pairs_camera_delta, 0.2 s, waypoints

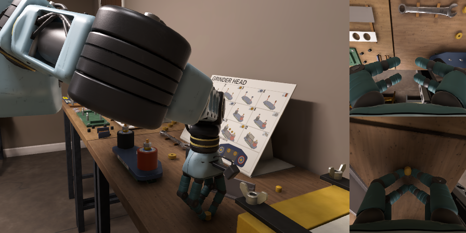R 58 197 587, -2 98 21, -82 10 -57, 9, tips 18 -13 131, 19 13 131, -19 7 128, -19 -5 128. L -151 -104 1060, -2 98 21, 48 19 -86, 24, tips 19 20 109, 19 -20 109, -19 -19 109, -19 20 109. Base. Camera 334, 3 -98 -21

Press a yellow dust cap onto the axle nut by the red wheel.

R: position x=-3 y=-25 z=-1 rotation rx=+0.0 ry=+0.8 rz=+0.1 grip=-9 thumb thumb_x=+0 thumb_y=+6 thumb_z=-2 index index_x=+0 index_y=-12 index_z=-4 middle middle_x=+0 middle_y=-3 middle_z=-1 ring ring_x=+0 ring_y=+3 ring_z=-1 | L: position x=+0 y=+0 z=+0 rotation rx=+0.2 ry=+0.6 rz=+0.1 grip=+1 thumb thumb_x=+0 thumb_y=+0 thumb_z=+0 index index_x=+0 index_y=+0 index_z=+0 middle middle_x=+0 middle_y=+0 middle_z=-1 ring ring_x=+0 ring_y=+0 ring_z=-1 | base forward=+0 left=+0 turn_left=+0.0
